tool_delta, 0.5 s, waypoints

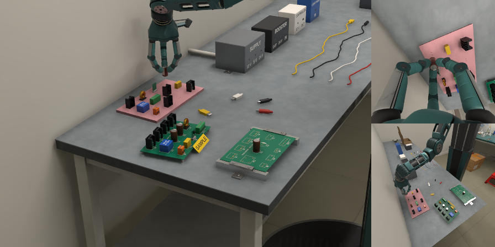R -90 691 1689, -1 100 0, 8 1 -100, 13, tips 0 -14 152, 13 8 154, -13 8 154. Base. Camera 763, -2 47 88, 100 4 0

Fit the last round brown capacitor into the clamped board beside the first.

R525621468496458581487t500506497i492495496m507495496 B500500500
